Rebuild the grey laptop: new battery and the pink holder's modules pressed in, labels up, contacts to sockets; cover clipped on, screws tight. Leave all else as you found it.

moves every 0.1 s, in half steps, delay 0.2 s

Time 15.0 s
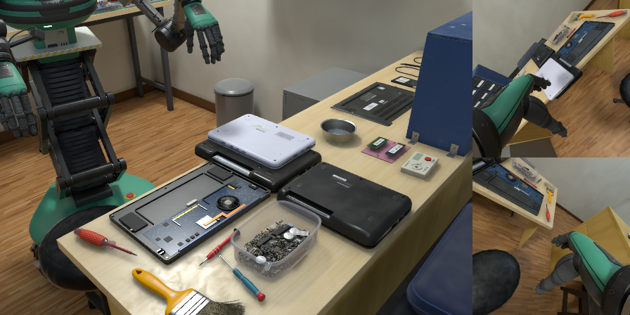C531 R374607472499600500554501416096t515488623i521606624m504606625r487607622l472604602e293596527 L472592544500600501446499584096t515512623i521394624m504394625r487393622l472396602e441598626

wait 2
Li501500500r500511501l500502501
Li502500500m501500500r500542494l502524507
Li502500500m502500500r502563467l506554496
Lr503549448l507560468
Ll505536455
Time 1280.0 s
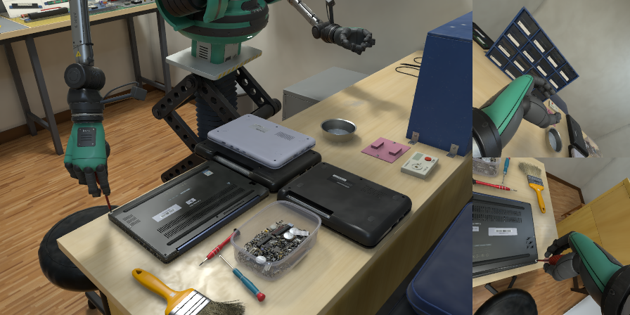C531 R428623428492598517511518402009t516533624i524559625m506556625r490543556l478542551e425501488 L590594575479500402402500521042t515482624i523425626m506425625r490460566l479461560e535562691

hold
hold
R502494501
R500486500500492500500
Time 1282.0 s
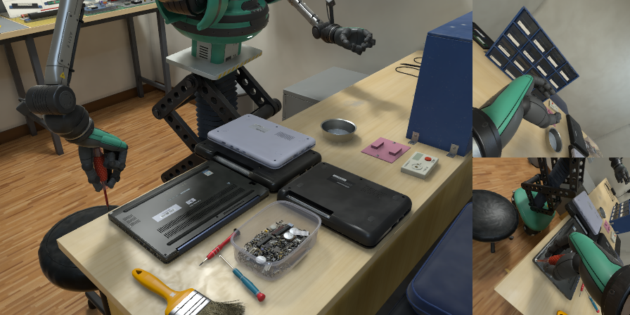C531 R429621429500598481540517590010t516533624i523559625m506556625r490543556l478542551e436512471 L590595575479500402402500521042t515482624i523425626m506425625r490460566l479461560e535562691

R498498499497384500500
R500498497498386499500
R500500497500386500500
R500502497500386500500
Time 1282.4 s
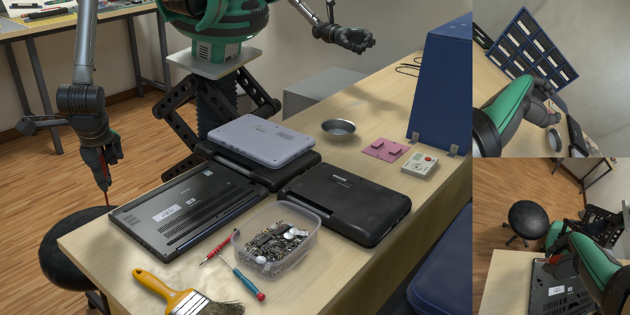C531 R428621429515598487459518589010t516533624i523559625m506556625r490543556l478542551e440509470 L590595575479500402402500521042t515482624i523425626m506425625r490460566l479461560e535562691

R500500497497386500500t501516494
R501500496498394499500
R504500498498434499500
R503500500500476500500
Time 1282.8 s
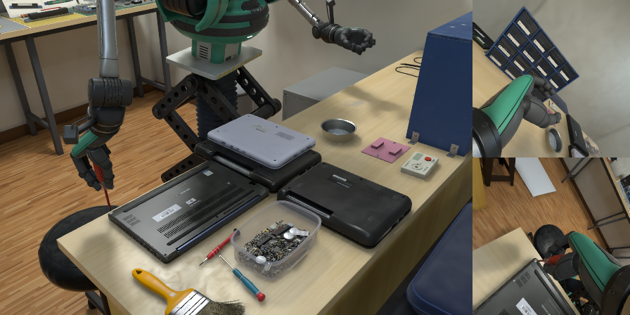C531 R428622429520598503406518530010t516533624i523559625m506556625r490543556l478542551e443503473 L590594575479500402402500521042t515482624i523425626m506425625r490460566l479461560e535562691

Ri499490497
hold
hold
R496502502
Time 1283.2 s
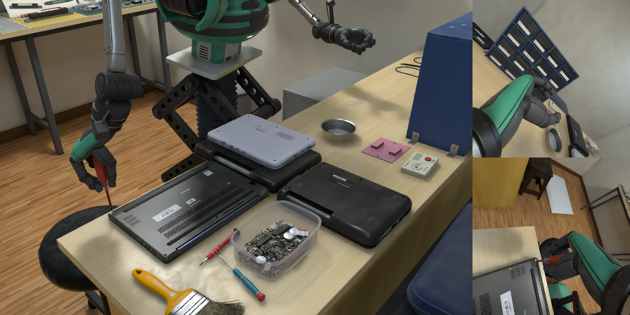C531 R429622429518598510402518501010t516533624i524559625m506556625r490543556l478542551e444501474 L590594575479500402402500521042t515482624i523425626m506425625r490460566l479461560e535562691

R495506503
R496508502
R498506499
hold
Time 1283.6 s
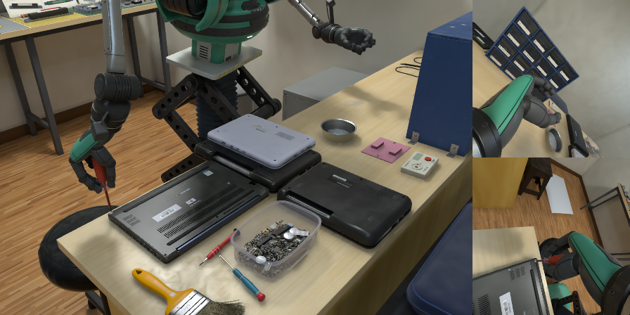C531 R428622429518598510402518501010t516533624i525558626m507556625r490543556l478542551e443502474 L590595575479500402402500521042t515482624i523425626m506425625r490460566l479461560e535562691

hold
hold
hold
R502502501498508499500
R500504503498522499500
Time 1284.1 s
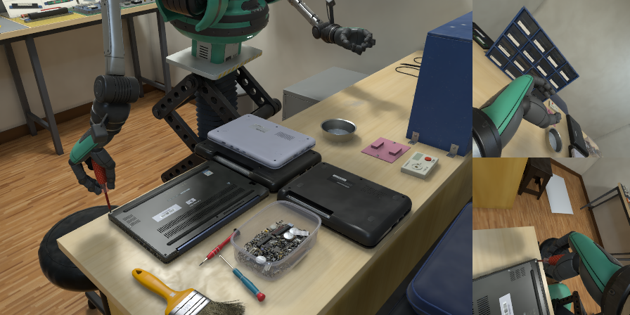C531 R428623429518598510402518501010t516533624i525558626m507556625r490543556l478542551e443502474 L590595575479500402402500521042t515482624i523425626m506425625r490460566l479461560e535562691

R500504503500536500500
R503504503502550501500
R503504503502564501500
R502504504501578498500
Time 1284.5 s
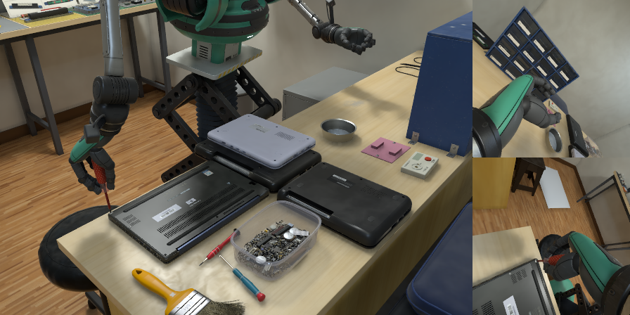C531 R428623429519598506403518515010t516533624i525558626m507556625r490543556l478542551e443503473 L590595575479500402402500521042t515482624i523425626m506425625r490460566l479461560e535562691

R502504504501584498500
R503504503501584498500
R503504503503576500500
R503506503503562500500
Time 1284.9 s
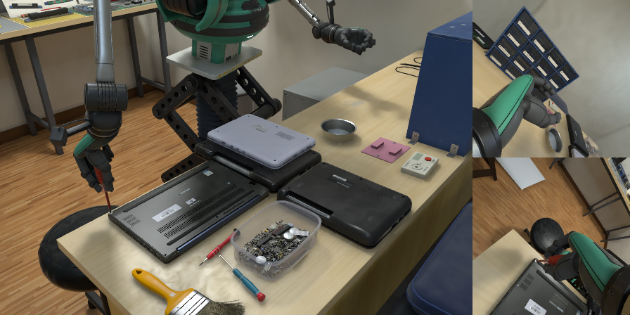C531 R428623429520598495424518562010t516532624i525558626m507556625r490543556l478542551e441507471 L590595575479500402402500521042t515482624i523425626m506425625r490460566l479461560e535562691

R500506503500542500500
R500504503500522500500
R500504500
hold
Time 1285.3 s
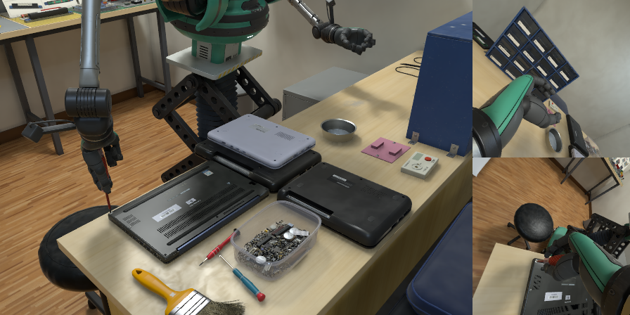C531 R429623430516598487458518589010t516532624i524558625m506556625r490543556l478542551e439510470 L590595575479500402402500521042t515482624i523425626m506425625r490460566l479461560e535562691

hold
R500504500500506500500
R500504500500520500500
R502506501501538498500
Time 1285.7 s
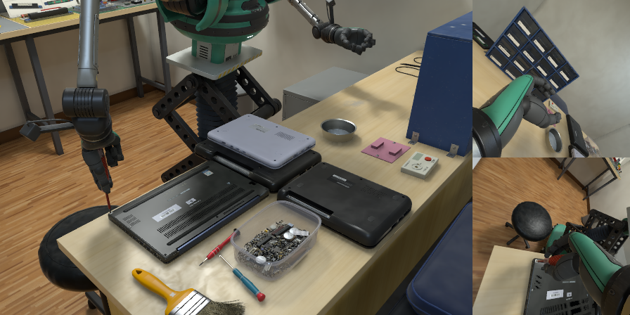C531 R429623430515598487461518590010t516532624i524558625m506556625r490543556l478542551e439510470 L590595575479500402402500521042t515482624i523425626m506425625r490460566l479461560e535562691

R502504501501552498500
R503504500502564501500
R503506500502576501500
R504506498503584500500
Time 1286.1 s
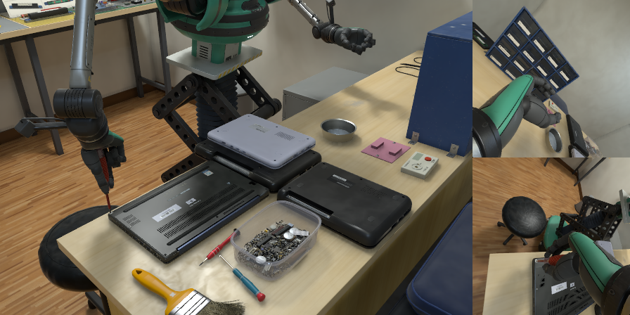C531 R429623429512598483484518597010t516532624i524558625m507556625r490543556l478542551e438511470 L590595575479500402402500521042t515482624i523425626m506425625r490460566l479461560e535562691

R504504498501584498500
R503504500501576498500t503517495
R503504500500564500500
R501504498500544500500
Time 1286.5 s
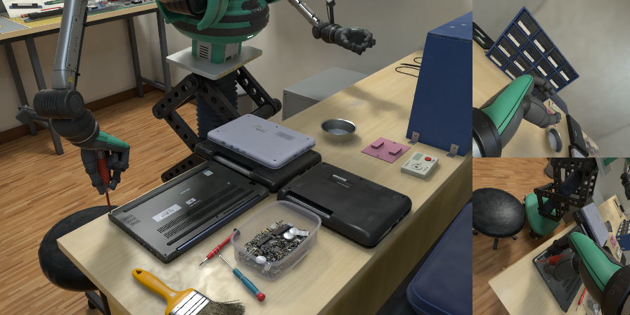C531 R429623429501598480539518590010t516532624i524558625m506556625r490543556l478542551e435512470 L590595575479500402402500521042t515482624i523425626m506425625r490460566l479461560e535562691

hold
hold
hold
R500504500503508500500
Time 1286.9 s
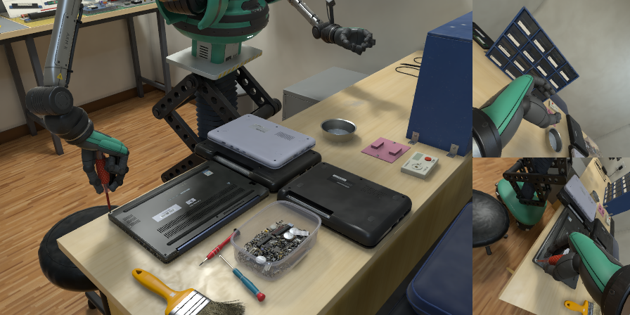C531 R429623429494598480566518573010t516532624i524558626m507556625r490543556l478542551e434512472 L590595575479500402402500521042t515482624i523425626m506425625r490460566l479461560e535562691

R502506501503522500500
R502506501500538500500
R502504501500552500500
R501504498501566498500
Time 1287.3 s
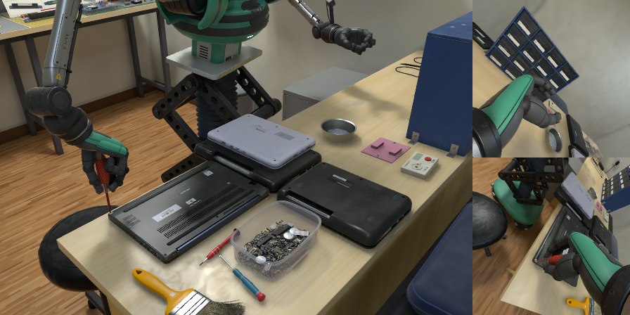C531 R430623429493598482571518568010t516532624i524558625m506556625r490543556l478542551e434512472 L590595575479500402402500521042t515482624i523425626m506425625r490460566l479461560e535562691

R500506497503576500500
R501504496502582501500
R500504497502584501500
R500504497500578500500
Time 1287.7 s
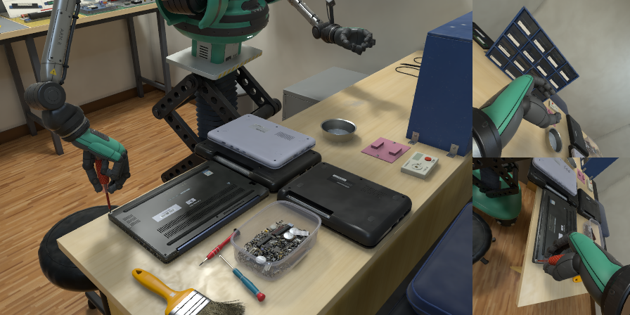C531 R430623428486598486593518531010t516532624i524558625m506556625r490543556l478542551e433509474 L590595575479500402402500521042t515482624i523425626m506425625r490460566l479461560e535562691

R500504500501564498500
R500506500501544498500
hold
R500504503500506500500
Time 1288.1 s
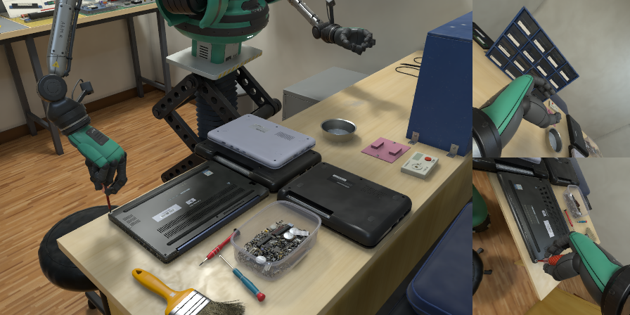C531 R429623428480598496596519478010t516532624i524558626m506556625r490543556l478542551e433505477 L590595575479500402402500521042t515482624i523425626m506425625r490460566l479461560e535562691

hold
hold
R500506500500508500500
R498506499501520498500
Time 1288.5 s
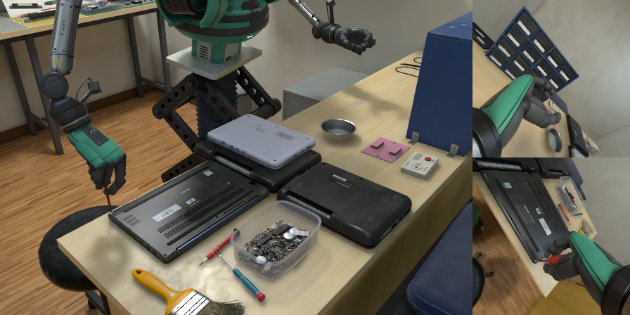C531 R429623428480598498593518469010t516532624i524558626m506556625r490543556l478542551e433504478 L590595575479500402402500521042t515482624i523425626m506425625r490460566l479461560e535562691

R498504499503536500500
R498504499502552501500
R497506497500564500500
R497504497500576500500
